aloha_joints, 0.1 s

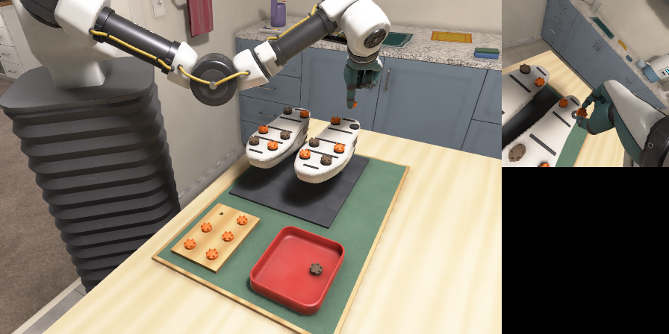R joints 53 12 68 42 -100 -51, 615 -235 1079, -1 1 -100, 53 85 0, 10, tips 15 29 124, 16 63 125, 6 45 63, -10 43 56, -22 41 51. Torso joints 453. Base. Camera 217 -991 1445, 15 82 -56, 98 -21 -4
[0.917, 0.206, 1.182, 0.725, -1.748, -0.882, 0.10, 0.015, 0.029, 0.124, 0.016, 0.063, 0.125, 0.006, 0.045, 0.063, -0.010, 0.043, 0.056, -0.022, 0.041, 0.051, 0.453, 0.000, 0.000, 0.000]

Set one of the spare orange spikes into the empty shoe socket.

[1.042, 0.179, 0.899, 0.710, -1.686, -1.088, 0.00, 0.016, 0.039, 0.121, 0.017, 0.053, 0.122, 0.006, 0.045, 0.064, -0.010, 0.043, 0.056, -0.021, 0.041, 0.052, 0.453, 0.000, 0.000, 0.000]
